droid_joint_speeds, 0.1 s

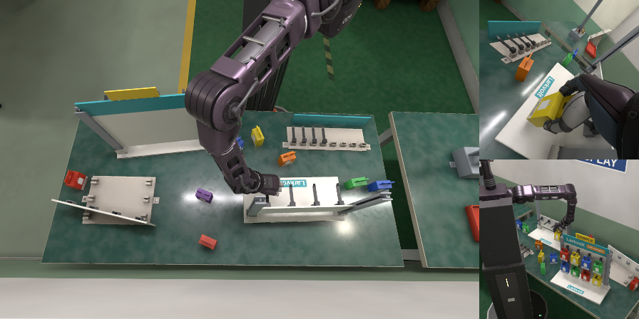R joints 31 91 -102 92 15 28 39, 215 -411 128, -5 7 -100, 74 67 1, 49, tips 12 6 104, 17 68 105, 3 68 105, -11 62 102, -23 64 92. Torso joints 782. Base. Camera 254 -645 920, -19 29 -94, 77 64 4

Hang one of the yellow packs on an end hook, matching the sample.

[0.01, 0.00, -0.01, 0.01, 0.32, -0.10, -0.41, 0.57, 0.000, 0.000, 0.000, 0.000, 0.000, 0.000, 0.000, 0.000, 0.000, 0.000, 0.000, 0.000, 0.000, 0.000, 0.000, 0.000, 0.000, 0.000, 0.00]
